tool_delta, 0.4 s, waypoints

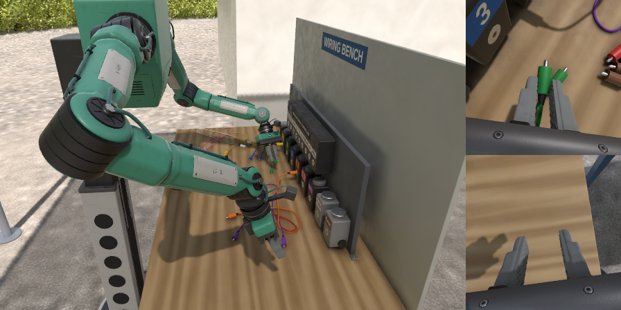R 103 578 661, 42 91 2, 7 -1 -100, 35. L 175 699 1396, 23 83 -51, -91 0 -42, 14. Base. Camera 755, -1 44 90, 100 2 0

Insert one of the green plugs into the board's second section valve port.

R500500500 L489504457534501452486 B500500500
